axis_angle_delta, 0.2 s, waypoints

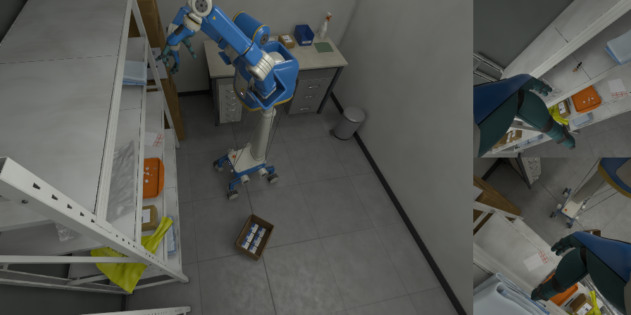R 554 -174 1437, 79 -19 -58, -56 14 -82, 90, tips 15 -5 124, 21 99 125, 4 99 125. L 528 225 1722, 0 0 -100, -100 0 0, 96, tips 15 12 123, 21 -106 124, 4 -106 125. Base. Camera 683 1069 2286, -25 -48 -84, -91 41 4

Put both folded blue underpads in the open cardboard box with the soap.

right position: 2.7 -0.5 -0.6; rotation: -0.13 -0.99 -0.05 0.3; gripper: 9.0; thumb: -0.1 -0.1 0.0; index: 0.0 0.0 0.0; middle: 0.0 0.0 0.0
left position: 0.0 0.0 0.0; rotation: -0.87 -0.50 -0.04 0.1
base: 0.0 0.0 0.0
